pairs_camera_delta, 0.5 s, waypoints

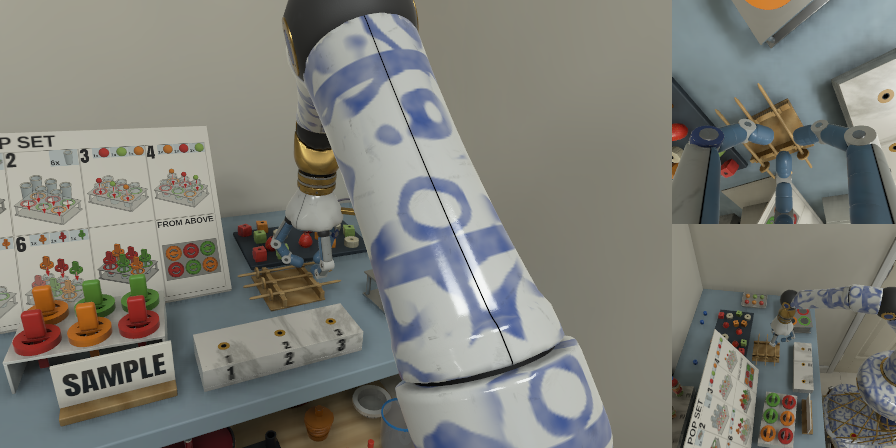R -44 74 771, -9 87 48, -56 35 -75, 24, tips 0 -21 133, 17 10 132, -17 10 132. Base. Camera 438, 5 -92 -40

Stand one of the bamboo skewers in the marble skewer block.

position x=-22 y=+36 z=+20 rotation rx=-0.3 ry=+0.2 rz=+0.8 grip=-3 thumb thumb_x=+0 thumb_y=+2 thumb_z=+1 index index_x=-1 index_y=-1 index_z=+1 middle middle_x=+1 middle_y=-1 middle_z=+1 | base forward=+0 left=+0 turn_left=+0.0
